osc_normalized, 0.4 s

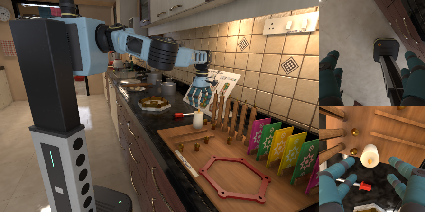R 235 -579 152, 0 0 -100, -82 58 0, 59, tips 19 -38 131, 19 38 131, -19 38 131, -19 -38 131. L 378 250 359, 0 0 -100, 0 -100 0, 112, tips 19 66 131, 19 -66 131, -19 -66 131, -19 66 131. Base. Camera -618 -666 415, 89 32 -32, 34 -94 1

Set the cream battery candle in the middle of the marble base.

[0.018, -0.002, -0.113, 0.001, 0.002, 0.014, -0.06, 0.000, 0.000, 0.000, 0.000, 0.000, 0.000, 0.000, 0.000, 0.000, 0.000, 0.000, 0.000, 0.002, 0.000, -0.001, 0.000, 0.000, 0.000, -1.00, 0.000, 0.000, 0.000, 0.000, 0.000, 0.000, 0.000, 0.000, 0.000, 0.000, 0.000, 0.000, 0.000, 0.000, 0.000]
